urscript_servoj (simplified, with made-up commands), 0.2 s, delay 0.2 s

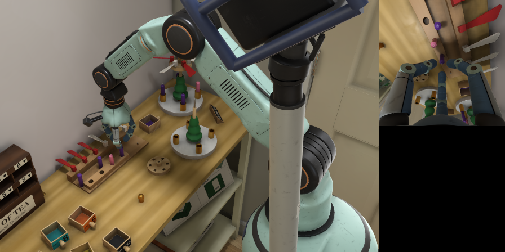R joints 1 39 88 0 45 54, 542 -9 870, -1 0 -100, 58 -81 0, 24, tips 0 -20 147, 17 10 146, -17 10 147. Torso joints 271. Base. Camera -197 725 1815, 41 -63 -65, -83 -55 1
servoj([0.0149, 0.6868, 1.5351, 0.0007, 0.7862, 0.9372])
rq_move(212)
set_thumb([0.000, -0.020, 0.147])
set_index([0.017, 0.010, 0.146])
set_middle([-0.017, 0.010, 0.147])
set_torso([0.271])
set_base([0.000, 0.000, 0.0000])

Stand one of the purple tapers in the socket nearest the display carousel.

servoj([0.0162, 0.6938, 1.5331, 0.0001, 0.7839, 0.9369])
set_index([0.017, 0.010, 0.147])
